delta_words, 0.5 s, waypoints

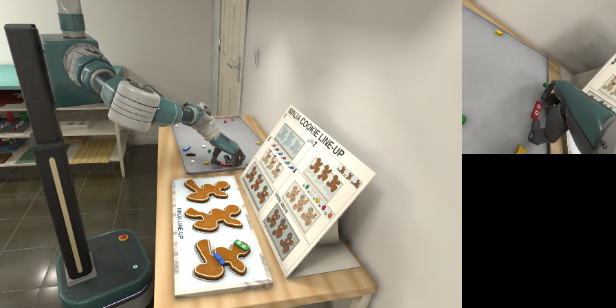R 15 550 953, -1 100 0, 100 1 0, 29, tips 16 16 107, 16 78 107, 6 43 74, -10 40 66, -21 39 60. Base. Camera 554, 2 46 89, 100 -5 0

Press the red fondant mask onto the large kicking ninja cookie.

R down 3 tipaway 0 close 8t501505499i501495500m500500500r500500500l500500500 B500500500
